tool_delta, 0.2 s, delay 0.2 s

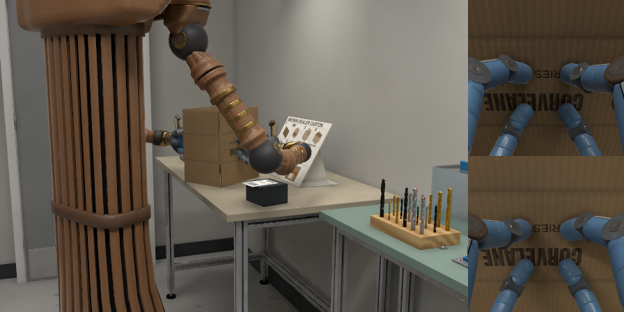R 43 302 2127, -79 0 61, 44 70 57, 51, tips 0 -35 179, 34 0 179, 0 35 179, -35 0 179. L -151 301 2275, 79 -1 -61, -44 -70 -57, 52, tips 0 35 179, 35 1 179, 0 -36 179, -35 0 179. Base. Camera 467, 0 16 99, 100 0 0

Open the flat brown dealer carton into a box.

R497502505500500502503t500499501i501500500m500501501r500500500 L497499506500499498499t500499500i502501501m499500501r500501500 B500500500
